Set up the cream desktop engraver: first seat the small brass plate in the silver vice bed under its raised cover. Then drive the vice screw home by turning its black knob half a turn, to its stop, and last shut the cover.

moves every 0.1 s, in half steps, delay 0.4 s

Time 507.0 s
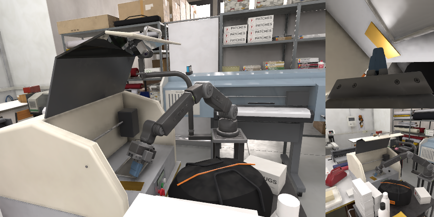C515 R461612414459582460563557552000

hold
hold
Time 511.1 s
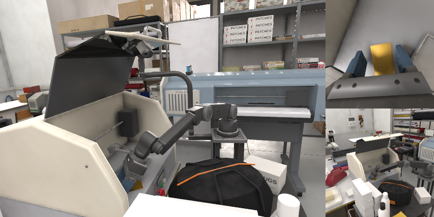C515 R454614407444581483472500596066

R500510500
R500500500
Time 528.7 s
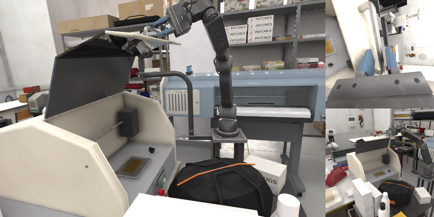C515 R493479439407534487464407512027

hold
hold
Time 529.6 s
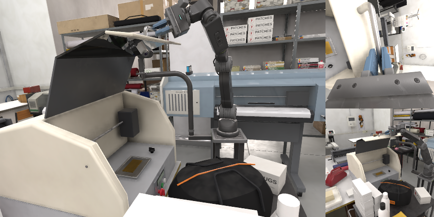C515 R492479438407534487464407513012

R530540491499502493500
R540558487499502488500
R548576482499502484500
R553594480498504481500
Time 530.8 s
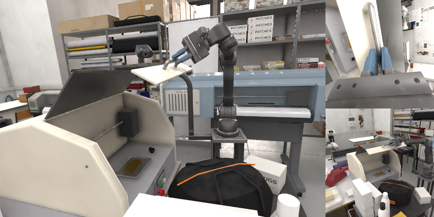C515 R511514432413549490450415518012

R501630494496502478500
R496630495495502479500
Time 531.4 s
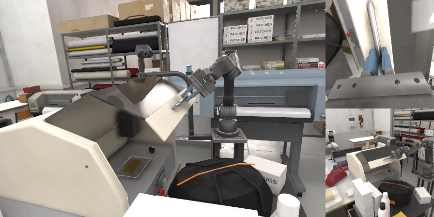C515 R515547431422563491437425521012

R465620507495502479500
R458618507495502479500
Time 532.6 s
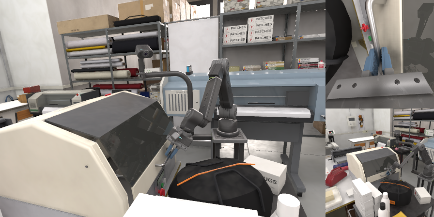C515 R497604437444582492419447527012

R492518498
R490518497
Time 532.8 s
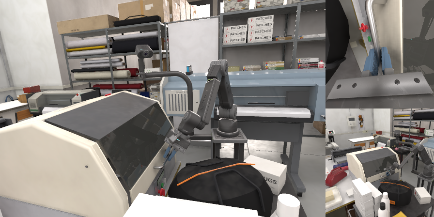C515 R496606438445583492419449527012

R490520497
R492518498
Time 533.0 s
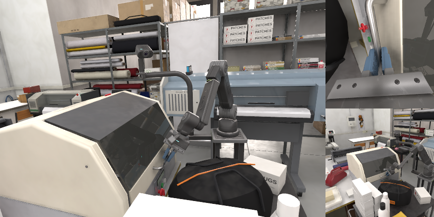C515 R495607438445583492418449527012

R492516498
R492518498
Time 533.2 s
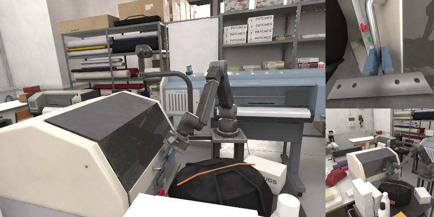C515 R494607438446583492418449527012

R490520497
hold
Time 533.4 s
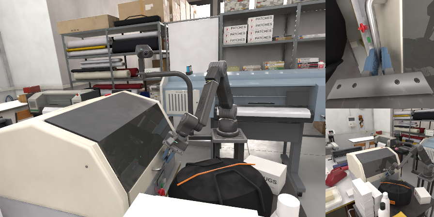C515 R494608438446583492418449527012

hold
R496510498
R503502499500500500510
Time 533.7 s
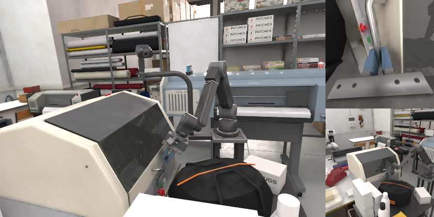C515 R494608438446584492418450527012

R504500500500500500506
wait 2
R503498499
R507488499
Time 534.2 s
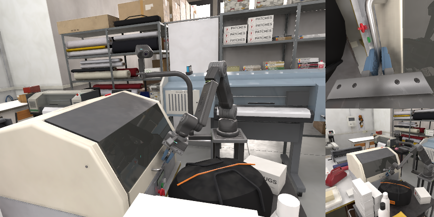C515 R494608438446584492418449527012

R515476501500500500512
R525460504
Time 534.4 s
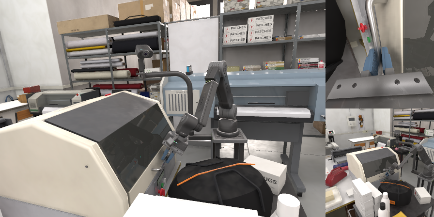C515 R494608438446584492418450527019

R533446506500500500540
R539438507500500500540
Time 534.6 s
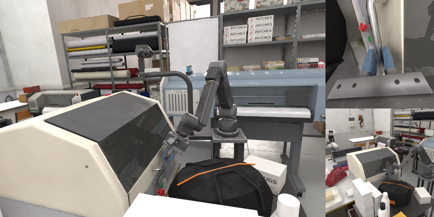C515 R495608438446584492418450527018

R542436506500500500540
R537442506500500500540
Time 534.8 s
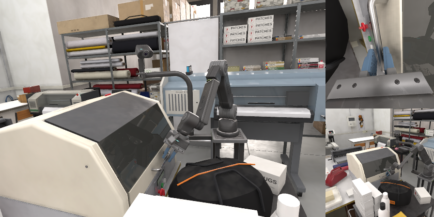C515 R497605438446584492418449527018

R531452505501500498540
R522468505501500498539
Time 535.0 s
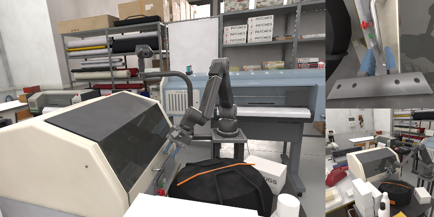C515 R502597439446584492418450527037

R514478503
R506490501
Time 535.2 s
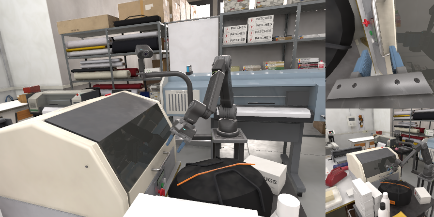C515 R505592440446583491418449527051

hold
hold
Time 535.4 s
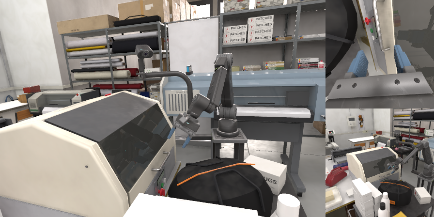C515 R508586440446584492418450527073

hold
hold
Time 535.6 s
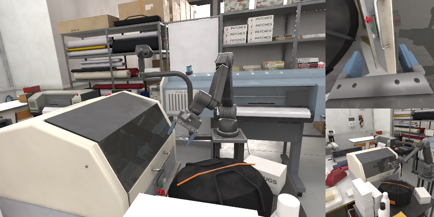C515 R509585440446584492418450527091

hold
hold
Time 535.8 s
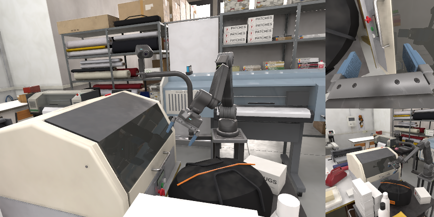C515 R509585440446584492418450527094

hold
hold
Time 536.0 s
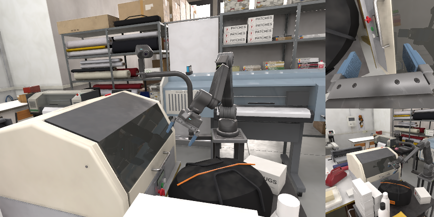C515 R509585440446584492418450527094

hold
hold
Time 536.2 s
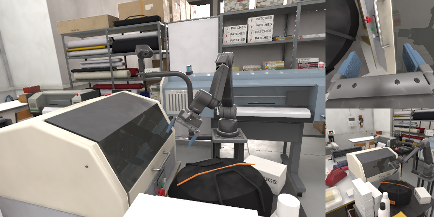C515 R509585440446584492418450527094

hold
hold
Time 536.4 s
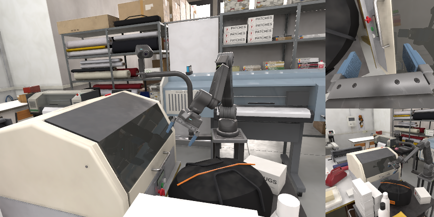C515 R509585440446584492418450527094

hold
hold
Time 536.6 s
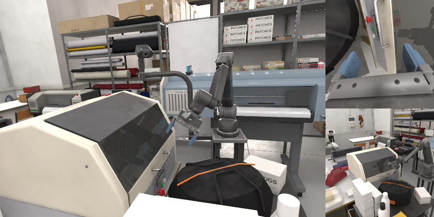C515 R509585440446584492418450527094

done
